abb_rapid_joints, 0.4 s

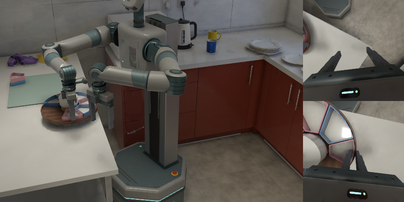R joints 85 5 -88 90 -95 92 -76, 565 91 82, 0 0 -100, 31 95 0, 17. L joints 100 62 -92 111 -83 95 -116, 544 373 180, 0 0 -100, -26 97 0, 104. Torso joints 674. Base. Camera 1265 1701 1104, -53 -70 -48, -79 61 0
T_ROB_R: MoveAbsJ [85.3,4.8,-87.8,90.1,-95.1,91.9,-76.5], vmax, fine, tool0;
T_ROB_R: g_MoveTo 17.0;
T_ROB_L: MoveAbsJ [100.1,62.2,-91.8,111.1,-83.3,94.9,-115.9], vmax, fine, tool0;
T_ROB_L: g_MoveTo 104.4;
Set_torso [674.4];
Set_base [0.0,0.0,0.0];

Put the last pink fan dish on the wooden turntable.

T_ROB_R: MoveAbsJ [89.2,7.6,-84.8,92.5,-90.8,95.3,-73.3], vmax, fine, tool0;
T_ROB_L: MoveAbsJ [100.1,62.1,-91.8,111.2,-83.2,94.9,-115.8], vmax, fine, tool0;
